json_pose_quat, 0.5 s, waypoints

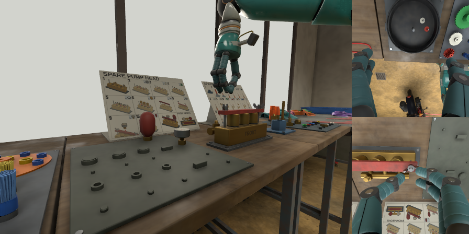R 453 -436 173, 0 1 -100, -7 100 1, 18, tips 0 -18 146, 12 17 146, -12 17 146. L 400 484 192, 0 0 -100, 0 -100 0, 126, tips 0 75 145, 12 -74 147, -12 -74 147. Base. Head -34 6. Camera 163 -52 132, 82 -56 -10, -57 -82 0
{"right": {"position": [0.453, -0.436, 0.173], "rotation": [0.000, 0.036, -0.999, -0.004], "gripper": 0.018, "thumb": [0.000, -0.018, 0.146], "index": [0.012, 0.017, 0.146], "middle": [-0.012, 0.017, 0.146]}, "left": {"position": [0.400, 0.484, 0.192], "rotation": [0.001, -1.000, 0.000, 0.000], "gripper": 0.126, "thumb": [0.000, 0.075, 0.145], "index": [0.012, -0.074, 0.147], "middle": [-0.012, -0.074, 0.147]}, "base": [0.000, 0.000, 0.000], "head": [-0.601, 0.101]}

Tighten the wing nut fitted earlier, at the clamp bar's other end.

{"right": {"position": [0.461, -0.432, 0.162], "rotation": [0.002, 0.271, -0.963, -0.004], "gripper": 0.019, "thumb": [0.000, -0.019, 0.146]}}
